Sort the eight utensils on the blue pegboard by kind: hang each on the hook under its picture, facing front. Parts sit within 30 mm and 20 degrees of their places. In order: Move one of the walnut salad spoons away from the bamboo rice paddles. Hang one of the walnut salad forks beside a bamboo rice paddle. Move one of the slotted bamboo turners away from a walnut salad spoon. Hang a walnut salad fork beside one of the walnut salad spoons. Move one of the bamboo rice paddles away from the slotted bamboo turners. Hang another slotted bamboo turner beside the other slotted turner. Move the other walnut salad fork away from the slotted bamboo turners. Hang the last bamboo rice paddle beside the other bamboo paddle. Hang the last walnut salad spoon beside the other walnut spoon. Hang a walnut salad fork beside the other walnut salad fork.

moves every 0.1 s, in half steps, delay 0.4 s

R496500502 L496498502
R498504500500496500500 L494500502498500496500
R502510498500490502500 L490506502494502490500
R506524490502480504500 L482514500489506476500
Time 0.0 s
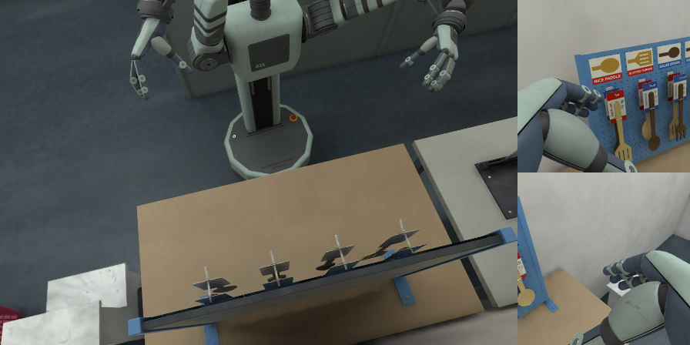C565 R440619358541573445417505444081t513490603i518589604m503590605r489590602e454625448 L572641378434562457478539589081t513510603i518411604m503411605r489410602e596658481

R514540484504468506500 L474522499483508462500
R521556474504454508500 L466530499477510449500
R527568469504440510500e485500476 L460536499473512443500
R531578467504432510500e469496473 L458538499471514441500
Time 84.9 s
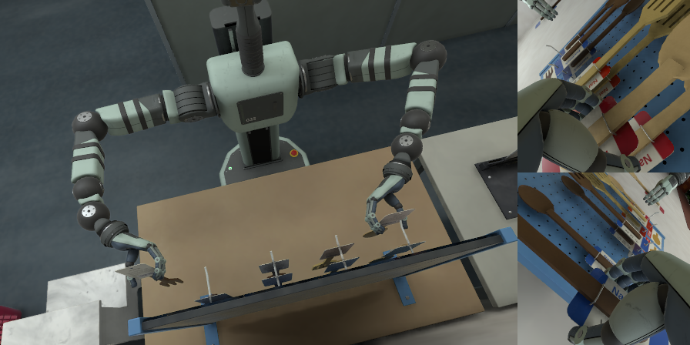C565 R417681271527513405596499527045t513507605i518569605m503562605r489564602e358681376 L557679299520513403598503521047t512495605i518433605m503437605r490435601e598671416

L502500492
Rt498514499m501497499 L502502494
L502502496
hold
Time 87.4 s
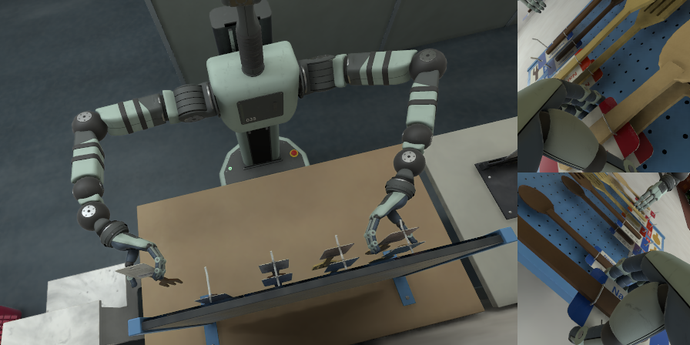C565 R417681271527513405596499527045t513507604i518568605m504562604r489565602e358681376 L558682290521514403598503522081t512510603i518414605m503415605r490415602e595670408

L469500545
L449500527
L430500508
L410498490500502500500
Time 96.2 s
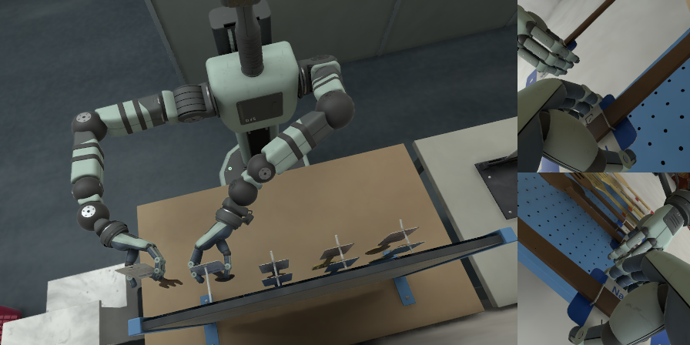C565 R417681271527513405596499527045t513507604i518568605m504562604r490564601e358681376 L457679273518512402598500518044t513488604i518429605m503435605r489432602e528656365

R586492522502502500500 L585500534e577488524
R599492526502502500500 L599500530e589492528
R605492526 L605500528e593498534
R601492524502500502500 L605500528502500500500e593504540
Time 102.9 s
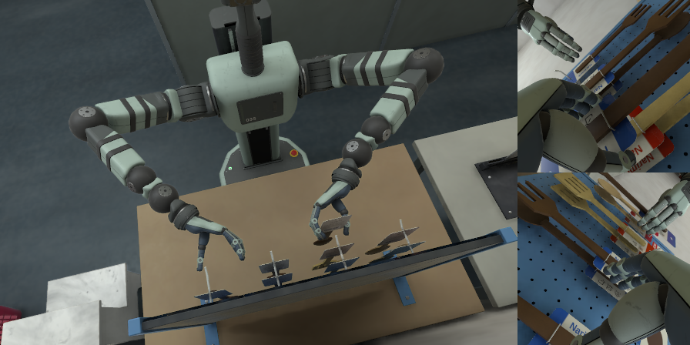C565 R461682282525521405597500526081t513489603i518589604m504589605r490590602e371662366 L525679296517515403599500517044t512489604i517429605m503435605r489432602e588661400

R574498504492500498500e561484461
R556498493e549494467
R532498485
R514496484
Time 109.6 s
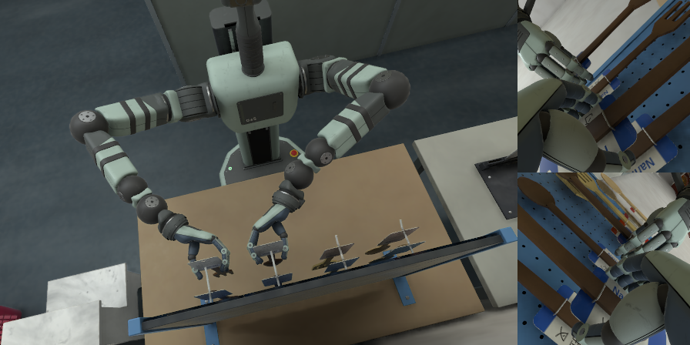C565 R455680275530514406595502530044t513512604i517572605m503565604r490567602e370665365 L489679283516514402599500517044t512488604i518429605m504435604r490432601e560653376

R506498502
L504498504
hold
hold
hold
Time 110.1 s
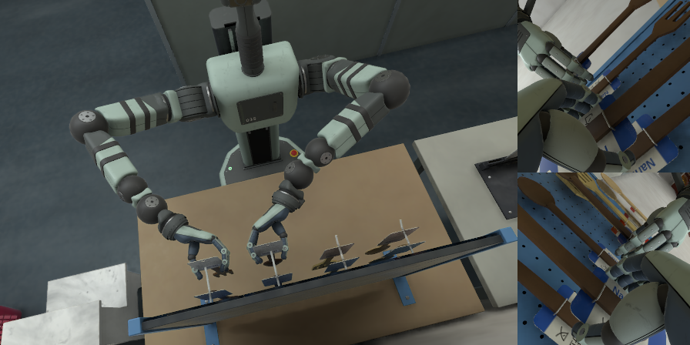C565 R455680275529514405595502530044t513512604i517572605m503565604r490567602e370665365 L489679283516514402599500516044t512488604i518429605m504435604r490432601e560653376

R502498498 L504498498t501485499m500502500
R504496494 L508500492
R506498492 L508500488
R506498492i501490499m500498500 L506500488
R504500492 L504500490
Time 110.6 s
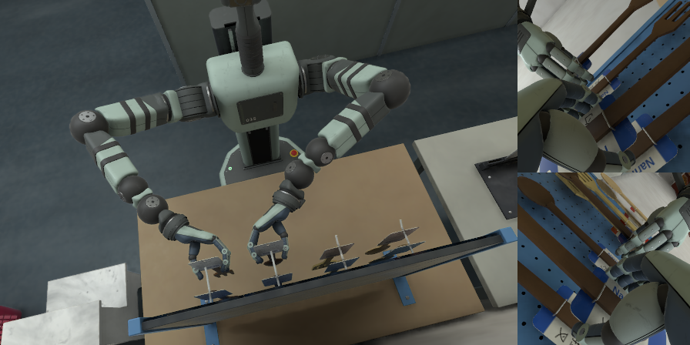C565 R455680275529514405595502530044t513512604i517572605m503565604r490567602e370665365 L489679283516514402599500516044t512488604i518429605m504435604r490432601e560653376

R504500492 L504502494
R504502494 L504502494
R504500496 L504502494
R502500498 L504500498
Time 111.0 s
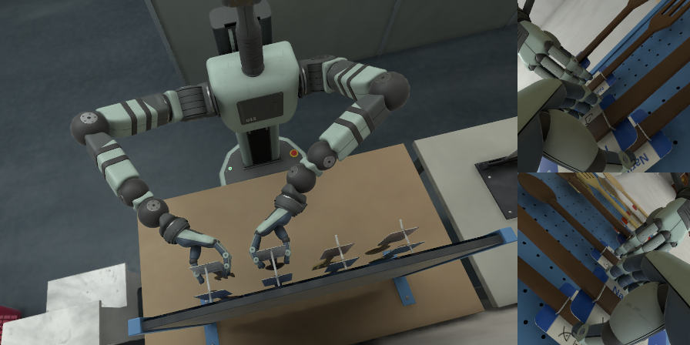C565 R456680273529514405595502530044t513512604i517571605m503565604r490567602e371664363 L491679280516514402599500516044t512489604i518429605m504435605r490432601e560653376

hold
hold
hold
hold
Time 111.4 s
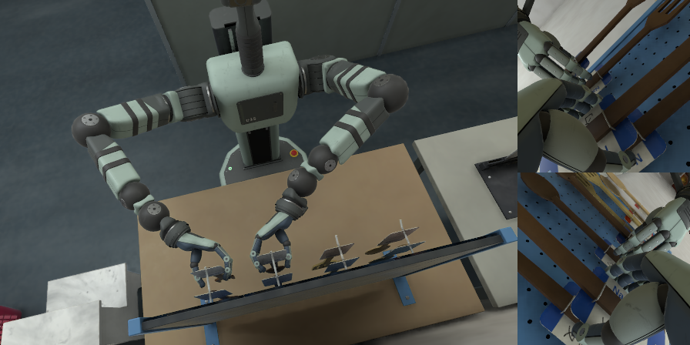C565 R456681271529514405595502530044t513512604i518571605m503565605r490568602e373664362 L491680278516515402599500516044t512489604i518429605m504435605r490432601e559654375

R502500500 L502500498
R504504496 L504504494
R506506490 L504506490502500502500
R506504486t500511499i500493500r500498500 L504506488504500502500t501488499i500509500m500502500r500502500
R506502488502500500500t500504500i500498500m500499500r500499500 L502504490504500502500t500496500i500503500m500501500r500501500
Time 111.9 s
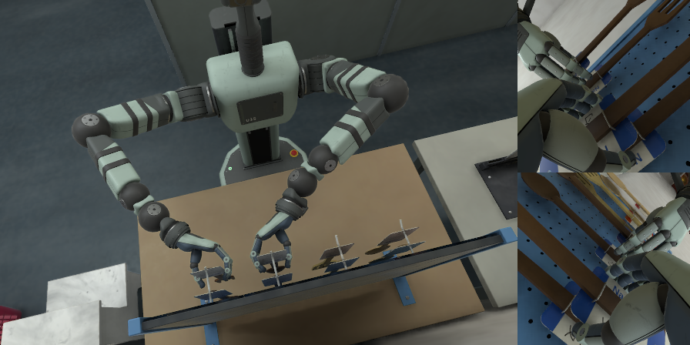C565 R456681271529514405595502530044t513512604i518571605m503565605r490568602e373664362 L491680278516514402599500516044t512489604i518429605m504435605r490432601e560654375

R504500492t500499500i500501500m500501500r500501500 L502502494504500502500t500501500i500499500m500499500r500499500
R502500498500502500500 L502498498
Rm500501500r500501500 Lm500499500r500499500
Rt500501500i500501500m500501500r500501500 Lt499500500i500499500m500499500r500499500
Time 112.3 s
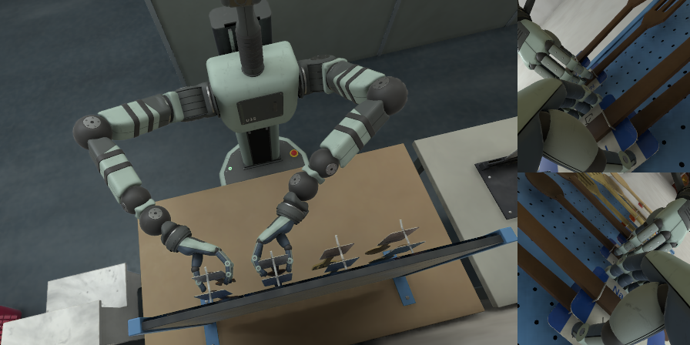C565 R457682268529514405595502530044t513512604i518571605m503565605r490568602e374664360 L492681276516516403599500517044t513489604i518429605m504435605r490432601e559655373

Rt500498500i500503500m500503500r500503500 Lt500502500i500498500m500497500r500497500
Rt500494500i500506500m500508500r500507500 Lt500506500i500494500m500491500r500493500
Rt500489500i499509500m500511500r500510500 Lt500511500i499490500m500488500r500490501
Rt500488500i499507501m500513500r500511500 Lt500512500i500489500m500487500r500490500
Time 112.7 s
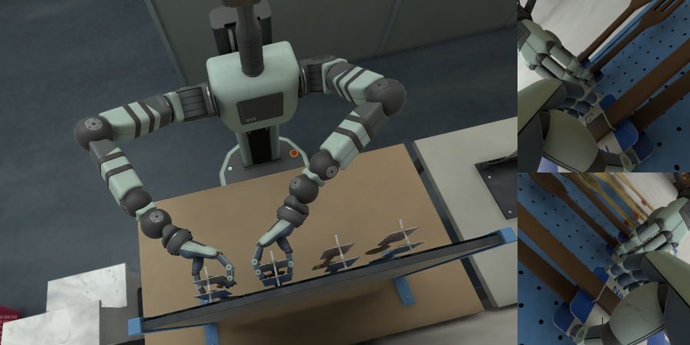C565 R457682267529515405596501529048t513509604i518573604m503566605r490569602e375663359 L492681274516518403599501517049t513492604i518427605m504434605r490431601e558656373

Rt500489500i500508500m500512500r500509500 L502498504t500511500i500491499m500488500r500489500
R500498510t500490499i500506499m500512500r500510500 L500498510t500509499m500489500r500490500
R498498520 L498498520
R493498534 L495498534r500496500e510498506
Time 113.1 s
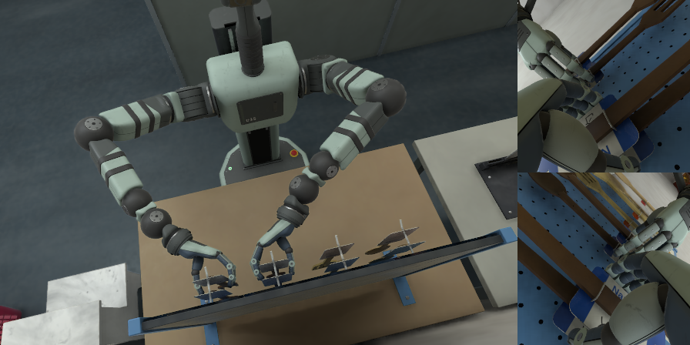C565 R457682267529515405596501529060t513504604i518579605m503574605r490576602e375663359 L492681274516518403599501517062t512497604i518420605m504426605r490424602e558656373

R491498548i500501500 L493500544e512496510
R489498560r500501500 L497500554e516492516
R489498566498500498500 L507498558e521490522
R489498566 L529498557498498500500e537494531
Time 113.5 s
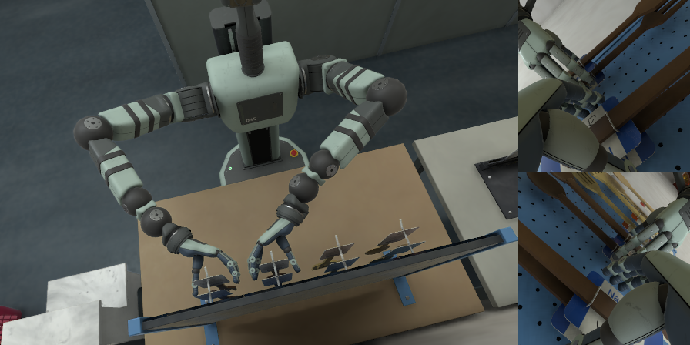C565 R457682268529515405596501529081t513490603i518588604m503589605r490588602e374664360 L491681276516518403599501516081t512510604i518413605m504412605r490411602e559655374

R489500560 L551500553e553502539
R493498544500500500500e476532521 L573500550496500500500
R499498528e484528510 L587500548496500500500
R502500514e494514502 L589502546496500498500
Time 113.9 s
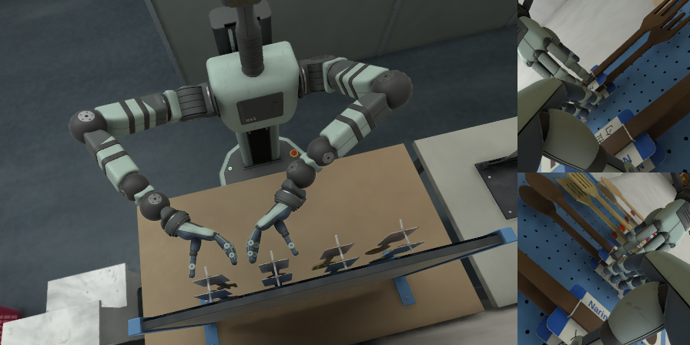C565 R454682279529514405596501529081t513489603i518589604m503590605r490590602e367667367 L491681286516518403599501516081t512510603i518413605m504411605r490410602e563653377

L583500544
L569500538498500500500
L553498529496500500500
L536500519
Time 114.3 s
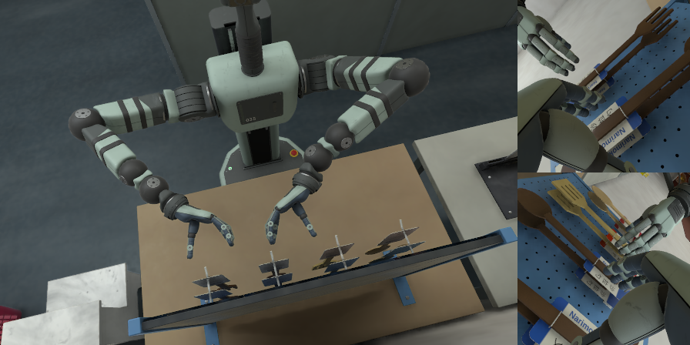C565 R453682288529513405596501529081t512489603i518589604m503590605r490590602e362674372 L504682296517515403599501517081t512511603i518413605m504411605r490410602e576655388

L522500512
L512500506
L504498504
hold
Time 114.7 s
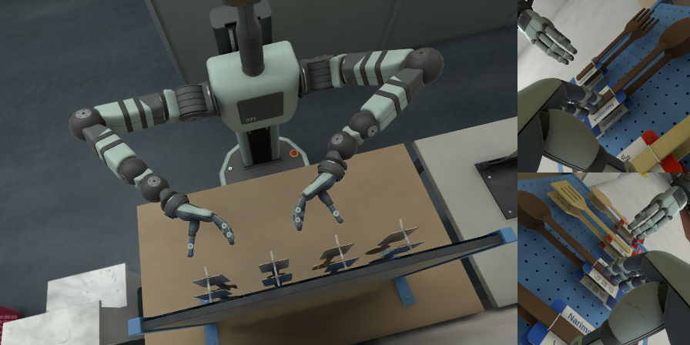C565 R453682289529513405596501529081t512489603i518589604m503590605r490590602e361674372 L519682303517513402599501517081t512511603i518413605m504411605r490410602e588661400

hold
hold
hold
hold
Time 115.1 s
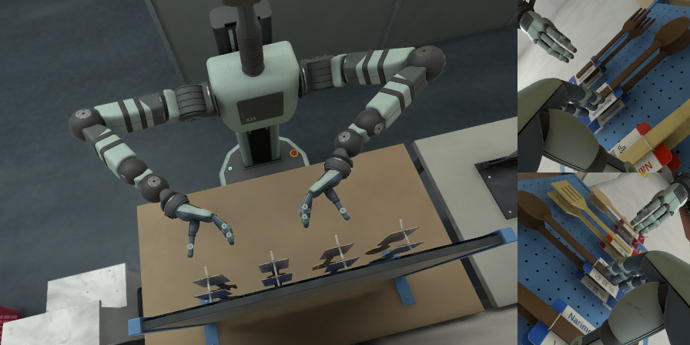C565 R453682289529513405596501529081t512489603i518589604m503590605r490590602e361674372 L522682305517512402599501517081t512511603i518413605m504411605r490410602e590662403

R498498502
hold
hold
R500498504
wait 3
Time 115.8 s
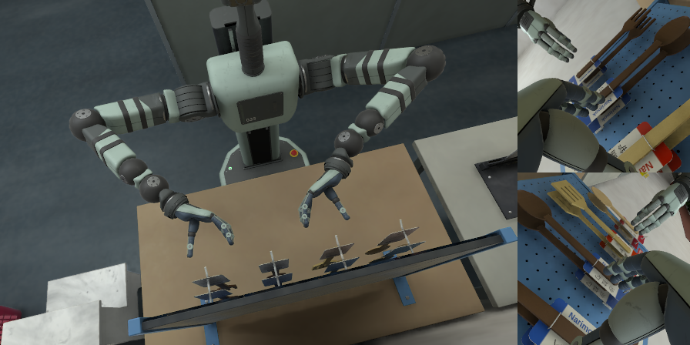C565 R452682289529513405596501529081t512489603i518589604m503590605r490590602e361674372 L522682305517512402599501517081t512511603i518413605m504411605r490410602e590662403

hold
hold
hold
hold
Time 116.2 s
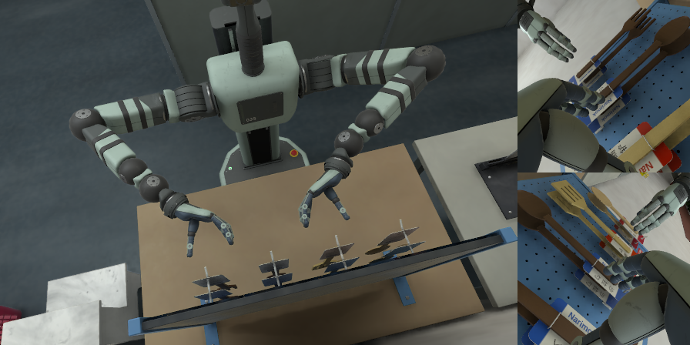C565 R452682289529513405596501529081t512489603i518589604m503590605r490590602e361674373 L522682305517512402599501517081t512511603i518413605m504411605r490410602e590662403

hold
hold
hold
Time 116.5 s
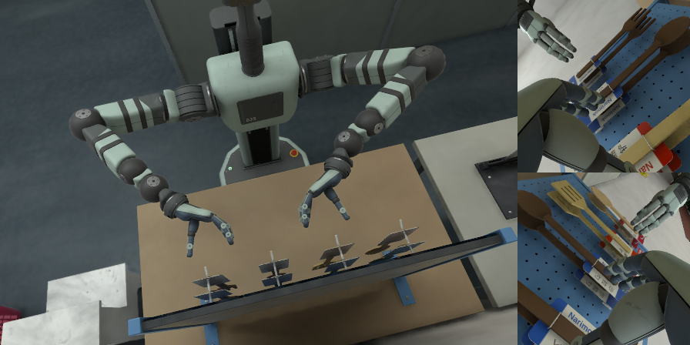C565 R452682289529513405596501529081t512489603i518589604m503590605r490590602e361674373 L522682305517513402599501517081t512511603i518413605m504411605r490410602e590662403

hold
hold
hold
hold
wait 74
done
